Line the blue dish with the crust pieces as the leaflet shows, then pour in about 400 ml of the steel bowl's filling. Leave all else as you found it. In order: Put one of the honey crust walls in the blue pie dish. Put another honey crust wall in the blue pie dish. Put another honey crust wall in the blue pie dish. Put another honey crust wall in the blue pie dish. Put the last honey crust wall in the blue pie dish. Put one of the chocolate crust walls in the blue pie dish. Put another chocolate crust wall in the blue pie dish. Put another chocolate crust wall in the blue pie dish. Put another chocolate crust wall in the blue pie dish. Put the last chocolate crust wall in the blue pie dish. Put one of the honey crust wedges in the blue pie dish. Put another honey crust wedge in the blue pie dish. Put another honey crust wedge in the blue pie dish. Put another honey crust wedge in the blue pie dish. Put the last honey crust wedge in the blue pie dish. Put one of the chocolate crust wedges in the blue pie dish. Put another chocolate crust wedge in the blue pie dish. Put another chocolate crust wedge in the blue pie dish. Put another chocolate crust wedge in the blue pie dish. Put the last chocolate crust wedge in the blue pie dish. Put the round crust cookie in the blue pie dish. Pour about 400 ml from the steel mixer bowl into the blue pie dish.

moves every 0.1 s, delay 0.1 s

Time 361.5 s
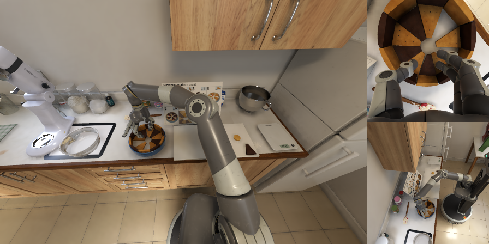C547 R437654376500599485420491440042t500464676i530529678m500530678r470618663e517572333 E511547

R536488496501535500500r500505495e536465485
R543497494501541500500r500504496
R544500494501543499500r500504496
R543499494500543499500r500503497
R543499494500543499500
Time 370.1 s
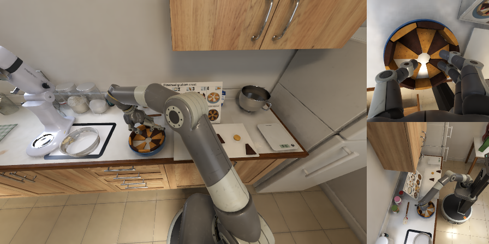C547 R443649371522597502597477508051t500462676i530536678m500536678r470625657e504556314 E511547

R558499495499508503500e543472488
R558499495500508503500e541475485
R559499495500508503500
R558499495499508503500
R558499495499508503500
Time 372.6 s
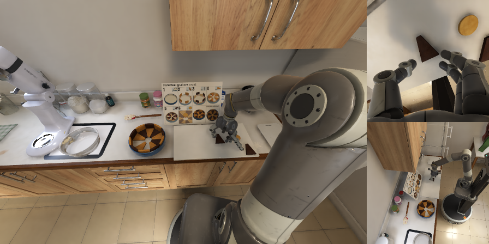C547 R558655361500600500589500454056t500460676i530538678m500539678r470625657e554527281 E511547

R500509500500501500500
R500514500
R500516500
R500513500
R500510499
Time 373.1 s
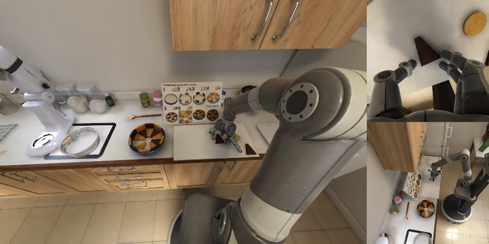C547 R558661361500600500588500453056t500460676i530538678m500539678r470625657e555529285 E511547

R500506499
hold
R500500500
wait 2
Rt500508500i500492500m500491500
Rt500502500i500499500m500498500r500499501
Rt500503499i500498499m500497499r500494505
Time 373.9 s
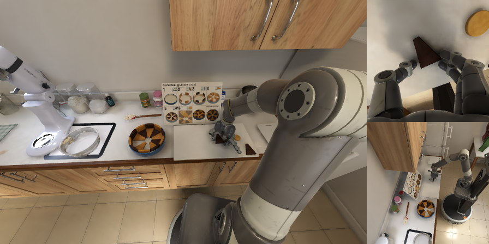C547 R558663361500600500588500453049t500462676i530535678m500535678r470625657e556529287 E511547

Rt500504499i500498499m500498499r500493506
Ri500497500r500492506
Rt500503500r500492506
Rt500503501i500496501m500496501r500506495
Rt500503501r500509493
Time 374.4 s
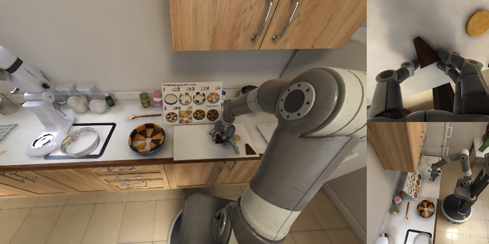C547 R558664361500600500588500453043t500466675i530533678m500532677r470615664e556529287 E511547

Rt500504500i500495500m500496500
Rt500501499i500499499m500500499r500502498
Rt500502499i500499499m500500499r500496503
Rt500504499i500497499m500498500r500494505
R500501498500496500500r500492506
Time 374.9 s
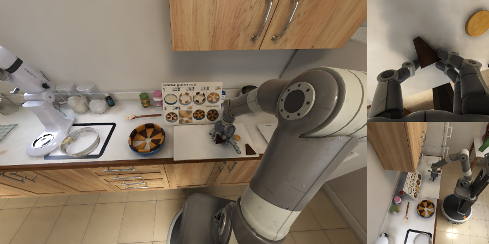C547 R558663361500600500588500453039t500468675i530531678m500530677r470622659e556529287 E511547

R499500495500488500500t500503500r500493506
R499500492500479500500i500496500r500493505
R498500489500470500500
R497500488500464500500
R496500488500462500500
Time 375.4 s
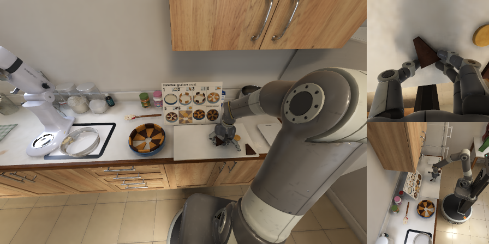C547 R557663357500600500599500490037t500468676i530531678m500529678r470612667e556528284 E511547

R496501490499462500500r500499501
R495501491499462500500
R494501492500462500500
R493500493500462500500
R491500494500462500500
